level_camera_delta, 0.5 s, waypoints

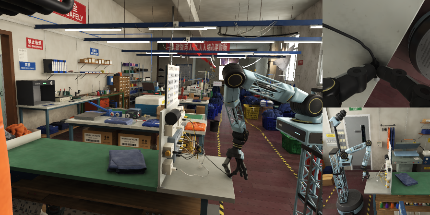R 493 672 1484, -21 97 -12, 97 22 10, 0, tips 0 -13 175, 30 102 173, 0 10 176, -30 102 173. Base. Camera 702, 0 15 99, 100 -3 0

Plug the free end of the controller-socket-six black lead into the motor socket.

R487499507502487488499t500502500i500498500m500497499r500499500 B500500500
